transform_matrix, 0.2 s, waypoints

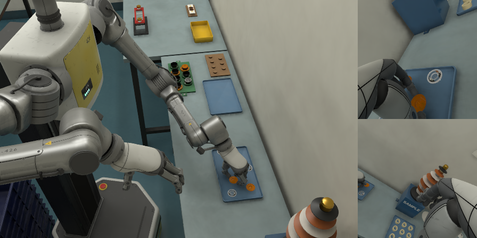R 419 -378 1241, 5 1 -100, 98 18 5, 104, tips 9 -10 133, 25 112 135, 7 113 135, -11 113 131. L 629 -46 813, 5 -3 -100, -84 53 -5, 16, tips 16 -27 123, 18 -72 125, 7 -47 80, -11 -43 71. Base. Camera 577 -823 1920, -14 69 -71, 99 16 -3
right matrix: -0.181 0.982 0.051 0.419 0.983 0.181 0.007 -0.378 -0.002 0.052 -0.999 1.241; gripper: 0.104; thumb: 0.009 -0.010 0.133; index: 0.025 0.112 0.135; middle: 0.007 0.113 0.135; ring: -0.011 0.113 0.131
left matrix: -0.535 -0.843 0.046 0.629 -0.845 0.535 -0.026 -0.046 -0.002 -0.053 -0.999 0.813; gripper: 0.016; thumb: 0.016 -0.027 0.123; index: 0.018 -0.072 0.125; middle: 0.007 -0.047 0.080; ring: -0.011 -0.043 0.071
base: 0.000 0.000 0.000

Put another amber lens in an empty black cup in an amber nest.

right matrix: -0.173 0.984 0.053 0.419 0.985 0.173 0.005 -0.378 -0.004 0.053 -0.999 1.241
left matrix: -0.527 -0.849 0.045 0.629 -0.850 0.526 -0.027 -0.046 -0.001 -0.053 -0.999 0.814; gripper: 0.013; thumb: 0.016 -0.028 0.122; index: 0.018 -0.071 0.123; middle: 0.007 -0.047 0.077; ring: -0.011 -0.043 0.069
